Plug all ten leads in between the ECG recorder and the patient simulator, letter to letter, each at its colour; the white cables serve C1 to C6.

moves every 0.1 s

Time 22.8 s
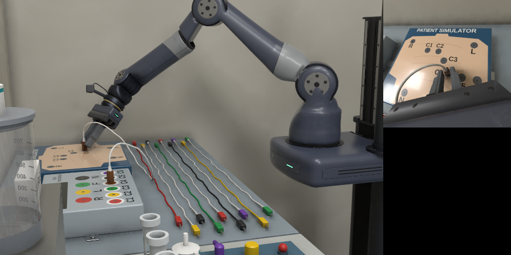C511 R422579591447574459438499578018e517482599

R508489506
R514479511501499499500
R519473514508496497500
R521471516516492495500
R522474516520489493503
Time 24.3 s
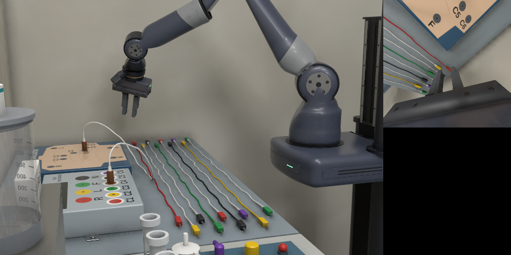C511 R453562623484591537404477513021e533463591

R510520526524488492500
R507523523524488492500
R504525522524487492500
R501527521524488491500
R499527520522489492500
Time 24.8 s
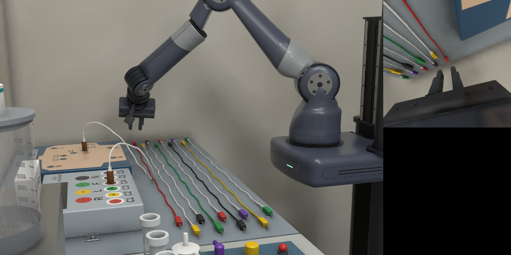C511 R455576636484570570401494484021e523472589

R498524516516491495500
R498519513509495498500
R499511508504498499500
hold
hold
hold
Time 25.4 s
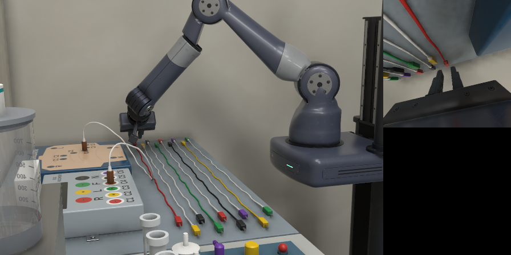C511 R454583640482562577403500477021e516480589

R500504507
R498510515
R497513518
R497513515
R498510511
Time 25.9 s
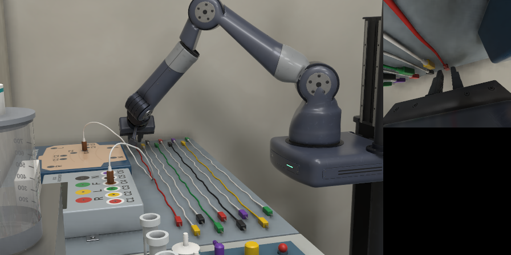C511 R452589647482562577403500477021e513485594

R499507506
R500502503
R501500501
R501500500500500500479
hold
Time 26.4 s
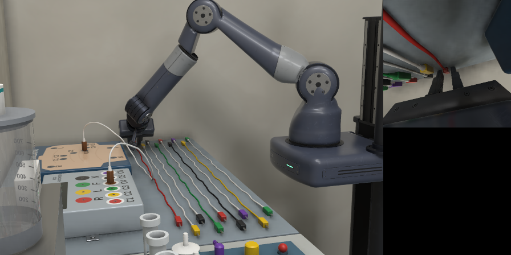C511 R452591648482562577403500477020e513487595

R501499500
hold
hold
hold
R499489493
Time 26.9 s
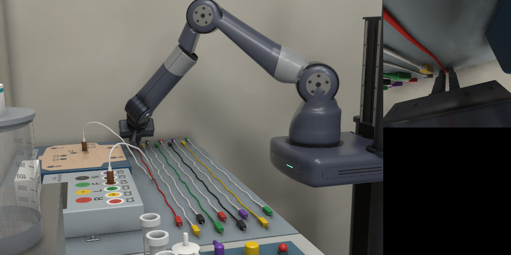C511 R452590648482562577403501477011e513487595

R497477485499500501500
R496465477494502502500
R494459473488505502500
R491453468483507502500
R488452462479508503500
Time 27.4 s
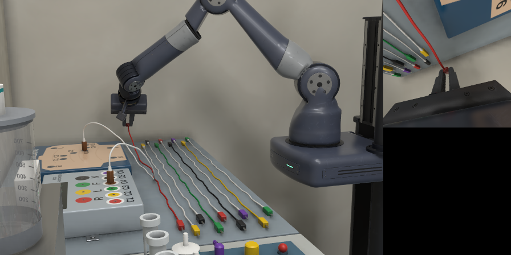C511 R448569634485575564401493485011e521474589

R485456456477509504500
R482461451476509504500
R478467446475509504500
R475474443475510504500
R473482441474510504500
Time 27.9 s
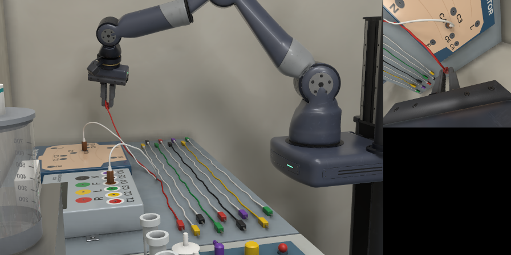C511 R436551605487595527402484509011e525469585

R472489439473510504500
R472493438473511505500
R472495439473511505500
R472496440473510505500
R472498440473510504500
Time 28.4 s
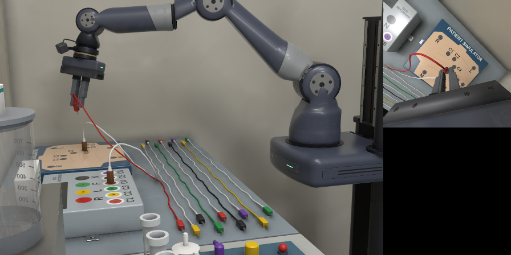C511 R420547571479596482407487535011e517478582

R472502441472511504500
R473509444473511504500
R480526458477510504500
R488542475482508503500
R494546491489505502500
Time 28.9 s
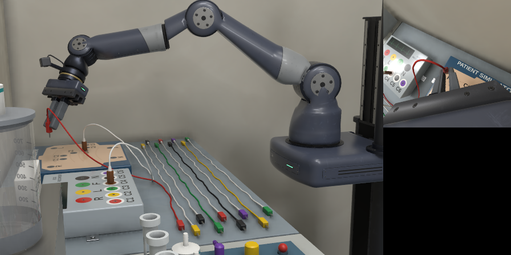C511 R409560548468580449415499552011e510489580

R498542500
R501534502
R501525502
R501513502
R501504501
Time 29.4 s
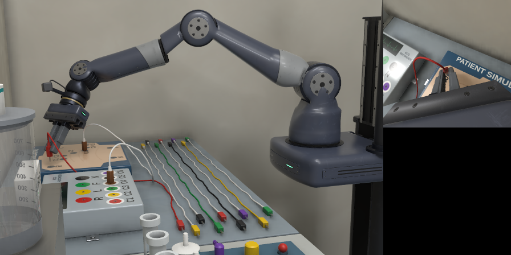C511 R409573549467579448415500553011e507495580

hold
hold
R501503500
R502507500
R501509501
R501509501
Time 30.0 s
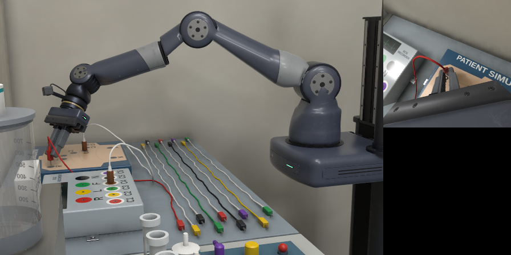C511 R409576549468579448415500553011e506497580

R501511501
R501513501
R501515500
R501515500
hold
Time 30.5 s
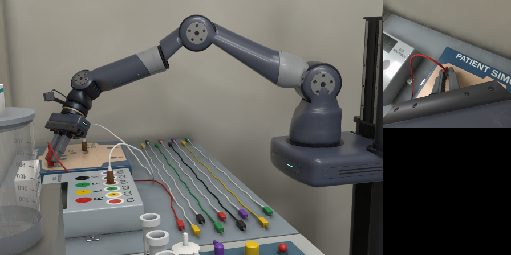C511 R409580549467578447415499553011e505499580

R501509500
R501503500
R501497500
R501496500
hold
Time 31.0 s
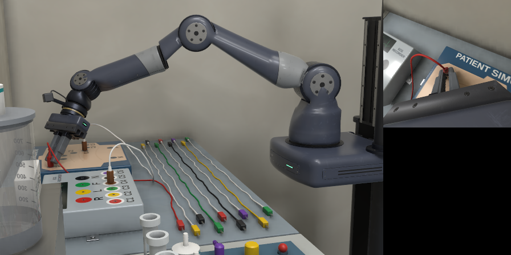C511 R409580549467579448415500553011e506498580

hold
R502497500500500501510
R502498500499500501507
hold
R502499502500500499500
